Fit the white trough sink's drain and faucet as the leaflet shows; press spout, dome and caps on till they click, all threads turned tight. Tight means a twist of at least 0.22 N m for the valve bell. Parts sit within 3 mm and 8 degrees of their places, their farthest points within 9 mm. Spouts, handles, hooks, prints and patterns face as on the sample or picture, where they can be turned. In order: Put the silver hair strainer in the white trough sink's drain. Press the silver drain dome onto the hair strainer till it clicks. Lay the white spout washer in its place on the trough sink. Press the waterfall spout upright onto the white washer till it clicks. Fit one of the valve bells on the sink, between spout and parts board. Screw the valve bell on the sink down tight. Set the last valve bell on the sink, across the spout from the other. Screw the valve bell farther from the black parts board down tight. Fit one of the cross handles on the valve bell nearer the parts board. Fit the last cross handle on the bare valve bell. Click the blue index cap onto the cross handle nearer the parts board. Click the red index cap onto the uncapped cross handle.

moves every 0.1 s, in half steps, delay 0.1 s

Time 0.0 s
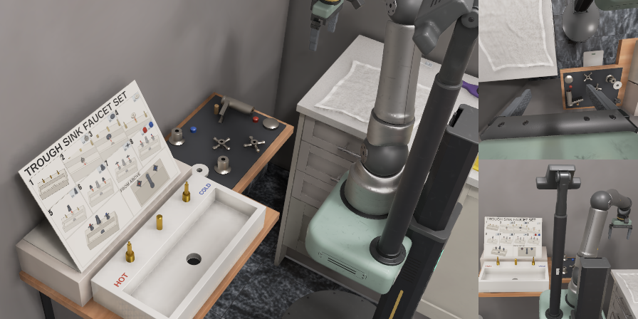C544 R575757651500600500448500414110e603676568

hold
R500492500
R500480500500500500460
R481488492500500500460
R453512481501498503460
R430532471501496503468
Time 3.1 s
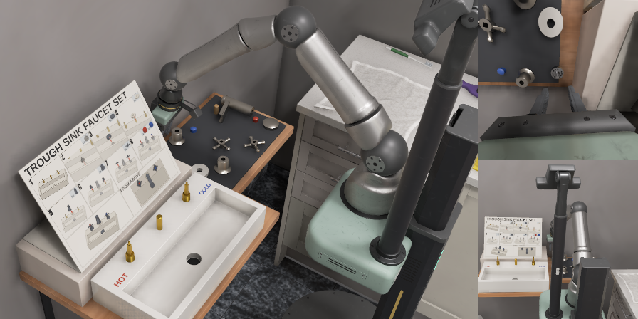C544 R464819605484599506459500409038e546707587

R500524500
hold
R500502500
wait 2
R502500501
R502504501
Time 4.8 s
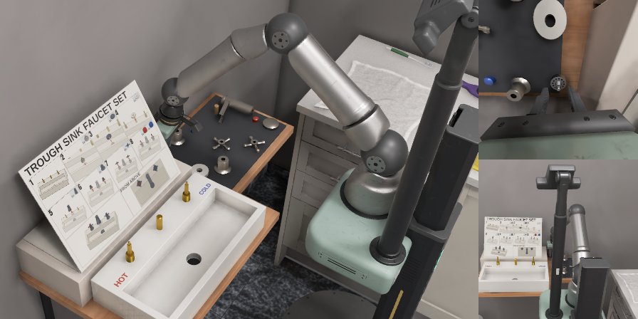C544 R465831605484599507459500409038e541713588

R500516500
R500514500
R500510500
R500506500
hold
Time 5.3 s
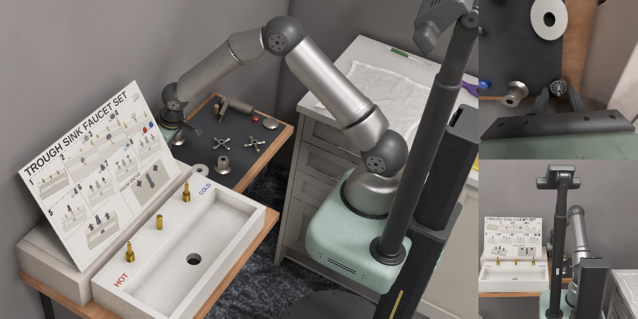C544 R465834605484599507459500409038e540715588

hold
R500500500500500500462
hold
hold
hold
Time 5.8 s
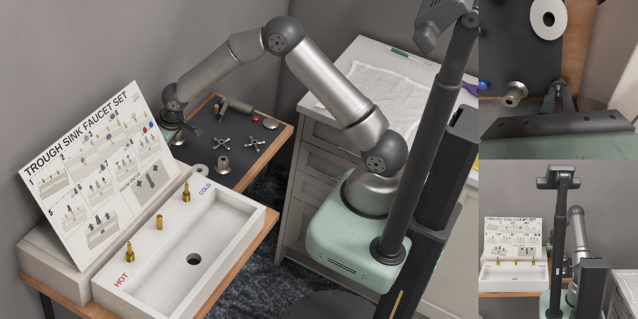C544 R465834605484598507459500409013e540715588

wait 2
R500486500
R503468499
R510442488500496500500
R522424474500492500500
R538424456500488500500
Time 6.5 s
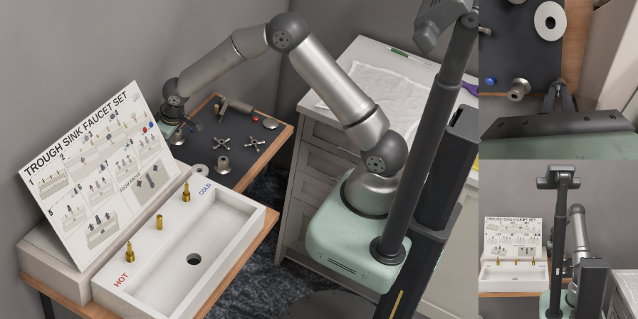C544 R466827604484598507461500408013e543711587

R553434441500484500500
R557440430499482497500
R558446426499482497500
R557454420499480497500
R556462414498478499500e554458468
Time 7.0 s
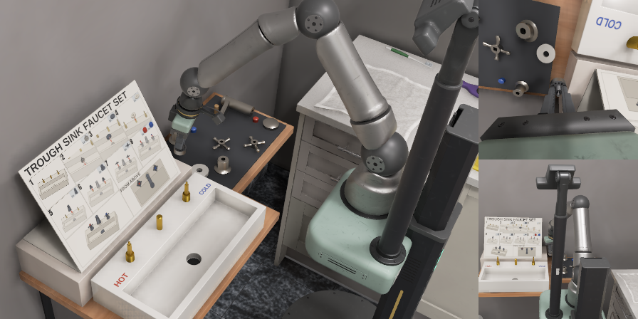C544 R480809588484599505474500403013e558693578

R550476408498476499500e543468471
R544490402499476497500
R536500397499476497500
R528508394500476500500
R519514393499476502500
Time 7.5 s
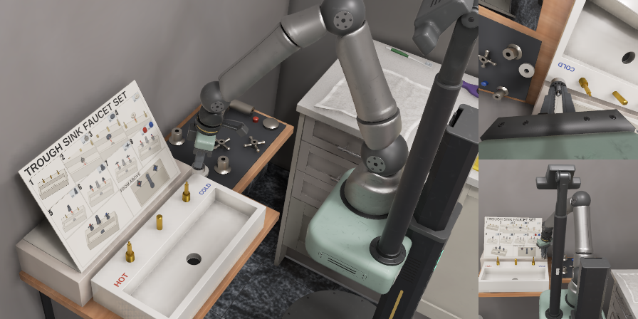C544 R493804563484599501496501400013e569685568

R512518393500476500500
R506520392498476499500
R499520392500476500500
R492518395499478502500
R488520394499478502500
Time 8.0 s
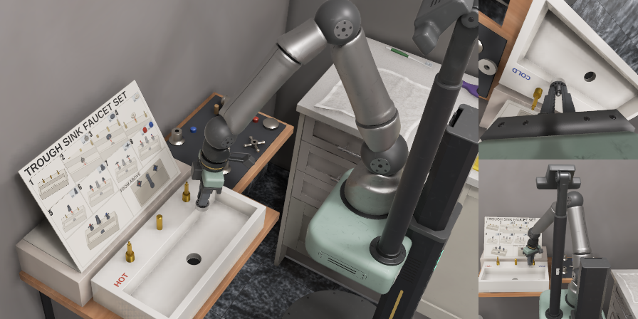C544 R496808533484599498519501402013e564686559

R484526404499480502500
R487534417499482502500
R492542447
R495546478500496500500
R499538494
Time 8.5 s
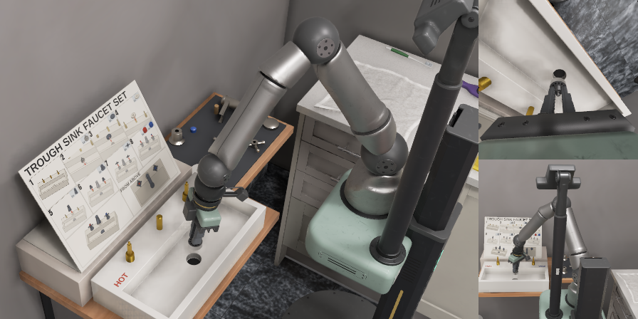C544 R493817510484598494535500406013e552692549

R500524500
R502510501
hold
hold
hold
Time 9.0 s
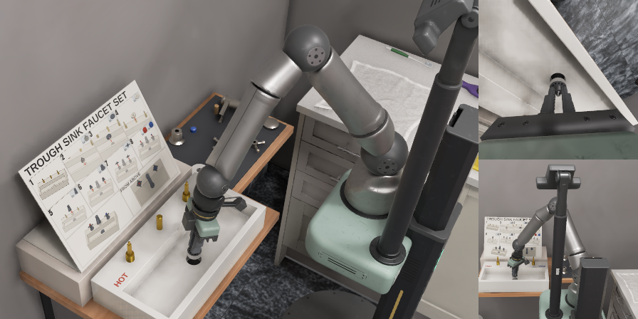C544 R493823509484599494536500407013e548695547

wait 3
R498510499
R498520499
R500522500
R500518500499498502500
R499516502
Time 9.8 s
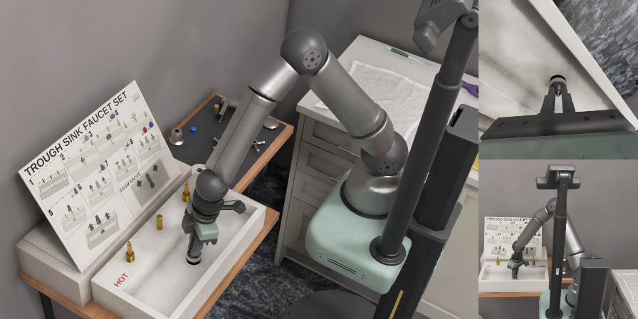C544 R492826509484599494536500407013e546697546

R499514502
hold
R501502498
hold
R500500500
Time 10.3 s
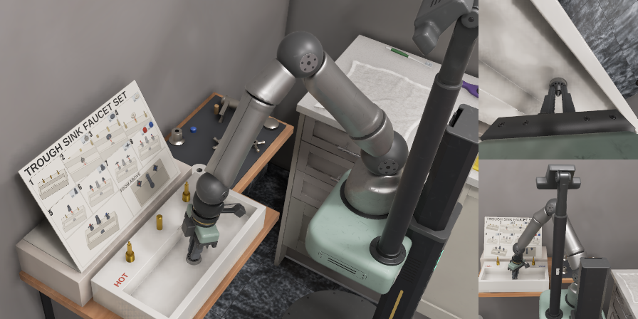C544 R492829509483598494536500407013e545698545

hold
R500504500
R500508500
R500512500
R500512500
R500512500
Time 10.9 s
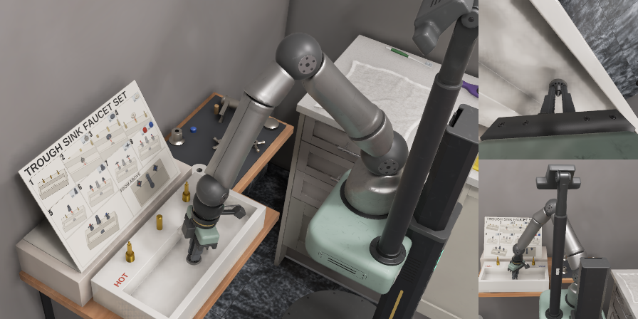C544 R492831509483598494536500407013e544699544

R500508500
R500504500
hold
hold
R500500500500500500524
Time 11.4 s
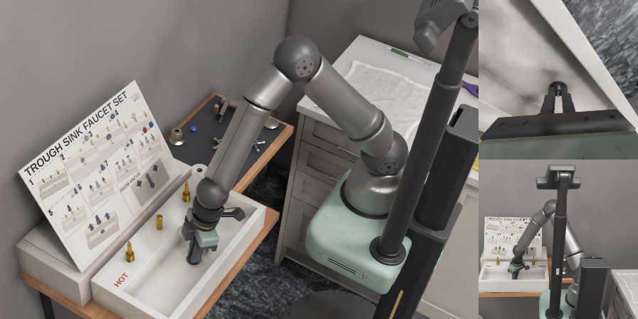C544 R492833509483598494536500407013e543700543

hold
hold
hold
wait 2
R500486500
R501468503
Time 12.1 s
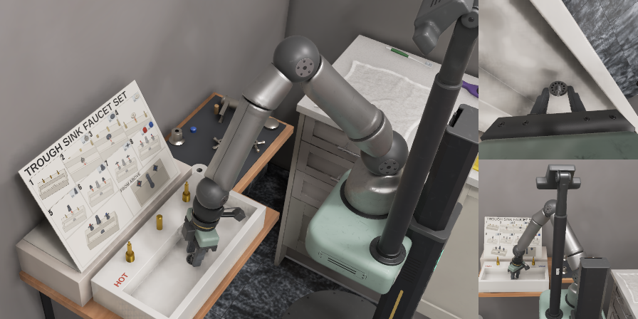C544 R492833509483598494536500407037e543700543

R505444510e529474536
R508430524501502498535e543464547
R519442555499502497500e548464550
R532466583501502496500
R538484596501502496500
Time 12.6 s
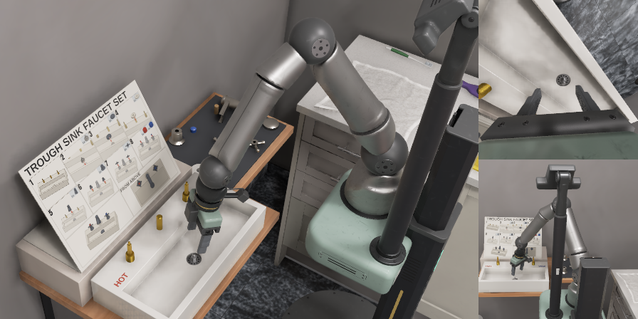C544 R495819515484599494536500407072e552692553

R538494599501502496500
R538498599501502496500
R540498600502504497500
R540500600502504497500
R537500601501502496500
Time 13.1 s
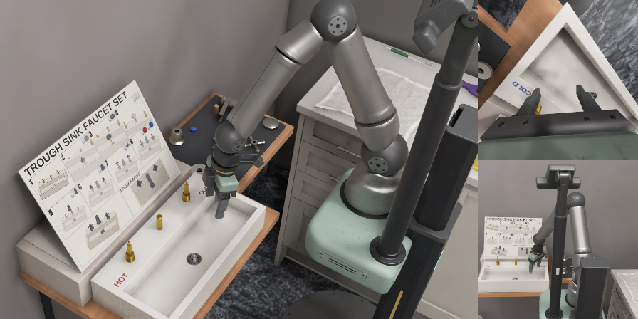C544 R505816543487599495533500406072e564687566

R537500601501502496500
R540502600502502497500
R538502599502502497500
R537504601501504496500
R540504600501504496500
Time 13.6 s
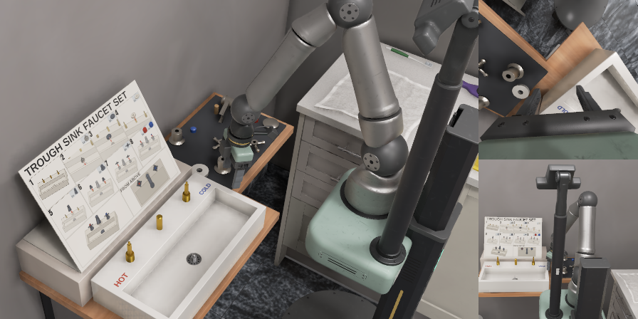C544 R516817570490599496531499405072e574685577

R540504600502502497500e532506542
R538504599502502497500e532508542
R537504601502502497500e530508538
R537502601503504495500e526508536
R540502600
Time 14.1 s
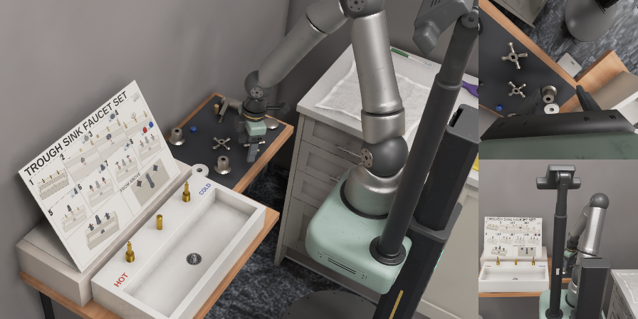C544 R526818598494600497529499404072e583687589

R540504600502502497500
R540504600502502497500
R537504601502504497500
R538504599502504497500
R538504599502502497500
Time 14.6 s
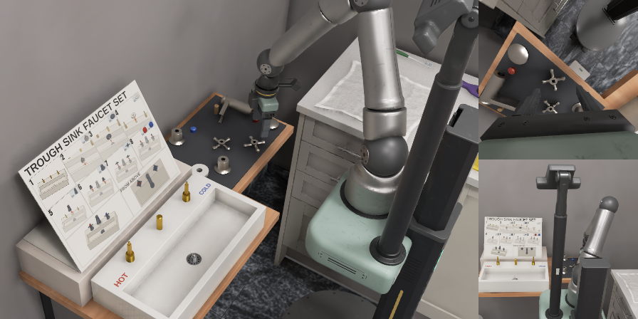C544 R537819626497600499526499404072e590690600

R538506596501502496500
R534518587502502497500
R527530568502502497500
R515534539
R505532515
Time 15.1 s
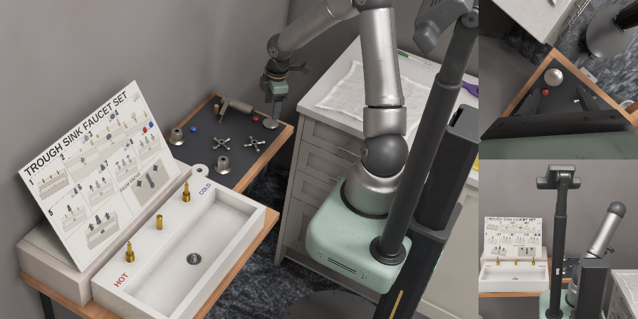C544 R547823650500600499524499403072e594698611

R501518503
hold
R498500499
hold
hold
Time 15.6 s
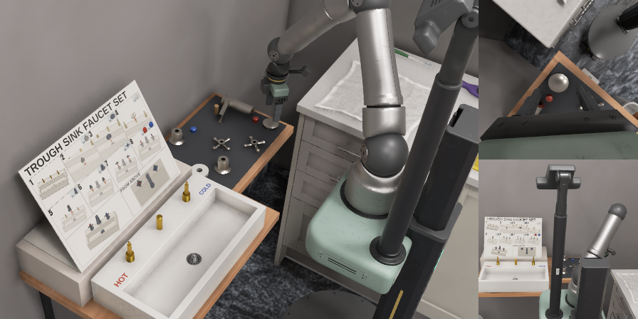C544 R547827652501600500524500403072e593701614

hold
R500506500
R500512500
R500516500
R500518500
R500518500
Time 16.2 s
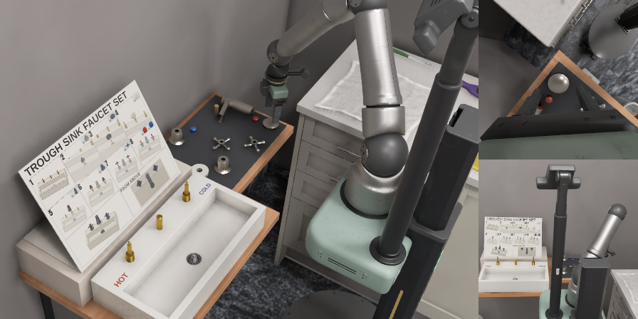C544 R547829652500600500524500403072e593702615

R498516499502500501500
R498516499
R498518499
R500518500
R500518500
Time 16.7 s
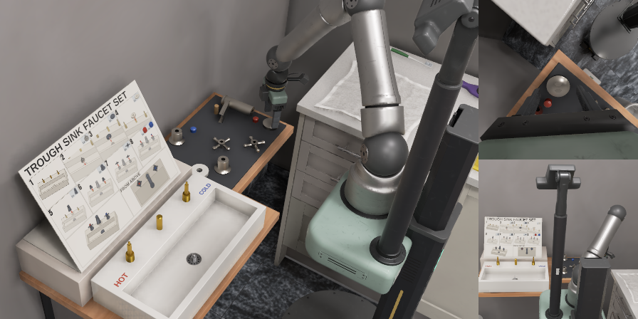C544 R547834651500600500524500403072e591704617

R500518500
R500518500
R500516500
R500512500
R500506500
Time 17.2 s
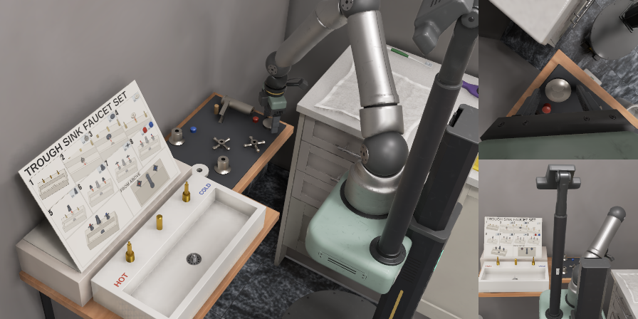C544 R547839651500600500524500403072e589707619

hold
hold
R500500500500502500460
R500500500500502500460
R500500500500500500460
R500500500500498500490
